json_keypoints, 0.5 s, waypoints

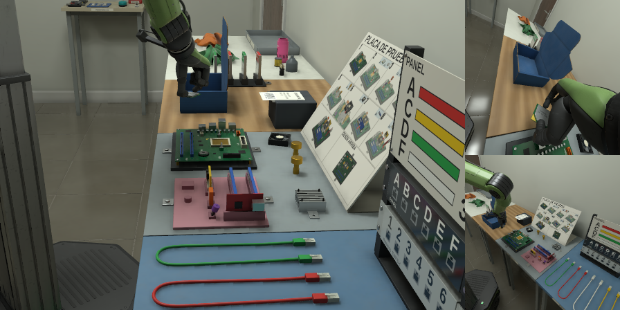R 270 -326 897, 0 0 -100, 94 34 0, 16, tips 17 25 107, 17 67 108, 6 45 63, -10 43 56. Base. Camera -481 -1354 1273, 60 69 -39, 76 -65 2
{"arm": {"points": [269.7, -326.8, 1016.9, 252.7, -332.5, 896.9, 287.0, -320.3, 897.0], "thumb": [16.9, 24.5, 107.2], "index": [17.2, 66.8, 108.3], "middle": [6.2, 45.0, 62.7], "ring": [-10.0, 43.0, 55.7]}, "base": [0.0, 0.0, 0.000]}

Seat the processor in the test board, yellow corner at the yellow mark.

{"arm": {"points": [269.9, -326.5, 1017.1, 260.1, -329.7, 897.1, 279.8, -322.7, 897.1], "thumb": [16.6, 27.6, 105.2], "index": [18.2, 60.8, 105.9], "middle": [6.2, 44.6, 62.9], "ring": [-10.0, 42.2, 56.5]}, "base": [0.0, 0.0, -0.202]}
